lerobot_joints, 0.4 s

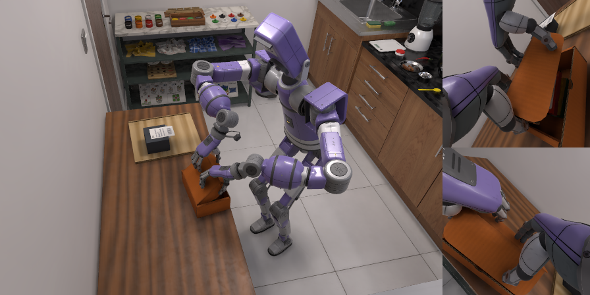R joints 124 17 -99 105 61 -82 95, 510 38 985, -6 1 -100, 100 -5 -6, 72, tips 14 3 124, 21 90 125, 4 89 125, -12 90 121. L joints 101 61 -82 112 69 -34 -4, 550 140 967, 35 -7 -93, -52 82 -25, 61, tips 14 -10 124, 20 -88 125, 4 -82 125, -13 -79 122. Torso joints 427. Base. Camera 1030 932 2030, -40 -62 -67, -85 53 2
{"right_j1.pos": 124.1, "right_j2.pos": 17.1, "right_j3.pos": -99.4, "right_j4.pos": 104.7, "right_j5.pos": 61.4, "right_j6.pos": -82.3, "right_j7.pos": 94.6, "right_grip.pos": 75, "right_thumb_x.pos": 14.3, "right_thumb_y.pos": 2.7, "right_thumb_z.pos": 123.8, "right_index_x.pos": 20.7, "right_index_y.pos": 89.5, "right_index_z.pos": 125.0, "right_middle_x.pos": 4.2, "right_middle_y.pos": 89.3, "right_middle_z.pos": 124.8, "right_ring_x.pos": -12.5, "right_ring_y.pos": 89.6, "right_ring_z.pos": 121.2, "left_j1.pos": 100.7, "left_j2.pos": 61.0, "left_j3.pos": -82.5, "left_j4.pos": 112.3, "left_j5.pos": 69.1, "left_j6.pos": -34.5, "left_j7.pos": -3.8, "left_grip.pos": 63, "left_thumb_x.pos": 14.3, "left_thumb_y.pos": -9.7, "left_thumb_z.pos": 124.1, "left_index_x.pos": 20.4, "left_index_y.pos": -88.0, "left_index_z.pos": 124.8, "left_middle_x.pos": 3.9, "left_middle_y.pos": -82.4, "left_middle_z.pos": 125.1, "left_ring_x.pos": -12.7, "left_ring_y.pos": -79.4, "left_ring_z.pos": 122.0, "t1.pos": 426.7, "forward.pos": 0.0, "left.pos": 0.0, "turn_left.pos": 0.0}

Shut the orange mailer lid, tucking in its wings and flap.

{"right_j1.pos": 122.8, "right_j2.pos": 15.9, "right_j3.pos": -100.2, "right_j4.pos": 103.2, "right_j5.pos": 59.1, "right_j6.pos": -81.5, "right_j7.pos": 95.3, "right_grip.pos": 72, "right_thumb_x.pos": 15.6, "right_thumb_y.pos": 5.3, "right_thumb_z.pos": 124.8, "right_index_x.pos": 20.7, "right_index_y.pos": 89.3, "right_index_z.pos": 125.1, "right_middle_x.pos": 4.2, "right_middle_y.pos": 89.5, "right_middle_z.pos": 124.8, "right_ring_x.pos": -12.5, "right_ring_y.pos": 89.8, "right_ring_z.pos": 121.2, "left_j1.pos": 100.7, "left_j2.pos": 61.1, "left_j3.pos": -82.5, "left_j4.pos": 112.3, "left_j5.pos": 69.1, "left_j6.pos": -34.5, "left_j7.pos": -3.9, "left_grip.pos": 61, "left_thumb_x.pos": 15.2, "left_thumb_y.pos": -10.5, "left_thumb_z.pos": 124.1, "left_index_x.pos": 20.6, "left_index_y.pos": -84.9, "left_index_z.pos": 125.0, "left_middle_x.pos": 3.9, "left_middle_y.pos": -82.6, "left_middle_z.pos": 125.1, "left_ring_x.pos": -12.8, "left_ring_y.pos": -80.0, "left_ring_z.pos": 122.0, "t1.pos": 426.9, "forward.pos": 0.1, "left.pos": 0.0, "turn_left.pos": 0.0}
